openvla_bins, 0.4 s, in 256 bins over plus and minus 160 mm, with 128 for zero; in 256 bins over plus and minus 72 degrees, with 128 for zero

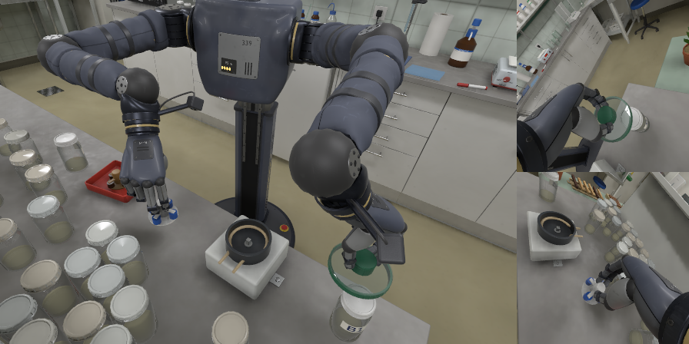R -196 60 583, -5 78 63, 21 62 -75, 13, tips 15 32 124, 23 60 125, 5 60 125, -10 40 60, -21 40 54. L 163 134 450, -5 77 63, -95 16 -28, 30, tips 16 -24 124, 24 -69 125, 6 -68 125, -10 -43 55, -22 -42 51. Base. Camera 535, 5 -77 -63

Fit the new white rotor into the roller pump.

192 113 89 128 140 138 0 128 128 128 128 128 128 128 128 128 128 129 127 128 129 127 128 128 128 128 128 128 40 128 128 128 128 128 128 128 128 128 128 128 128 128 128 128 128 128 128
